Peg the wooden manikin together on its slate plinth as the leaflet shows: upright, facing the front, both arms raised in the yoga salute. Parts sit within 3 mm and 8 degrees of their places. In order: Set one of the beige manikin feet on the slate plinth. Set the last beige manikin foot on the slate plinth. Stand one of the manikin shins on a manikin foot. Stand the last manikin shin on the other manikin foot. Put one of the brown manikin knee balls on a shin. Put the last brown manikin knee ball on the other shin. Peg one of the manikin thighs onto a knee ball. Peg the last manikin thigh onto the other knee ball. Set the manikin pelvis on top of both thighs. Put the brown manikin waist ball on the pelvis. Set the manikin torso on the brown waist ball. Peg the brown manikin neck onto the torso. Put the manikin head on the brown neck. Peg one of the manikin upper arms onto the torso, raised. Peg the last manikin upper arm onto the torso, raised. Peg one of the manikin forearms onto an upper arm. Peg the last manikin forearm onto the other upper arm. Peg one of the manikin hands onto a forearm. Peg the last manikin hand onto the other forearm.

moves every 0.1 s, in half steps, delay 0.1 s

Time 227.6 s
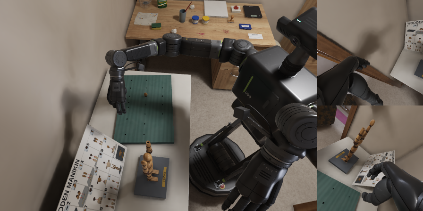C557 R454684377501600496497496400044t515517625i524576625m507577626r490540566l479539559e512653448 L546627276500600500558500581096t515512623i521394624m504394625r487393622l472396602e617618258

R512566595500496500500
R517566592
R523564591500498500500e534522572
R528566591
R532564591
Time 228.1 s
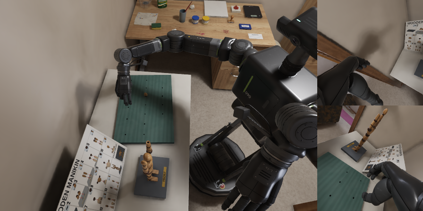C557 R457701401500600496500496400044t515517625i524576625m507577626r490540566l479539559e519662467 L546627276500600500558500581096t515512623i521394624m504394625r487393622l472396602e617618258

R534564590
R535562588
R537564587
R539566586
R538568584
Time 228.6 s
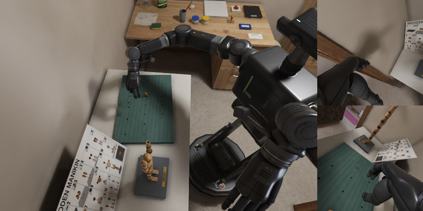C557 R465718423500600496500496400044t515517625i524576625m507577626r490540566l479539559e531666483 L546627276500600500558500581096t515512623i521394624m504394625r487393622l472396602e617618258

R533568575
R529564562
R519552542
R512538523
R506520508
